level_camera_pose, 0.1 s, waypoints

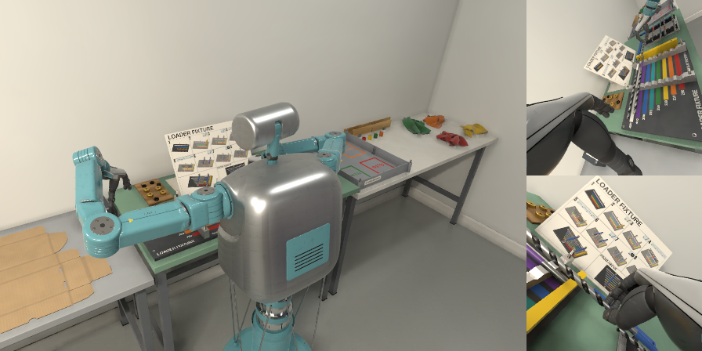R -1 871 1498, -10 99 14, -56 -17 81, 7, tips 15 37 124, 24 58 125, 7 59 125. L -469 742 1094, 0 100 0, -18 0 -98, 96, tips 15 12 123, 21 -106 124, 4 -106 125. Base. Camera 970, 3 50 86, 100 -5 0
R500718625490599514444483581007t500500500i500500500m500500500 L383686523500600500482500402096t500500500i500500500m500500500 B500500500

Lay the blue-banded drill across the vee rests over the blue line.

R493718620492599512443486581000t502518493i499492497m499492496 L383685523500600500483500401096
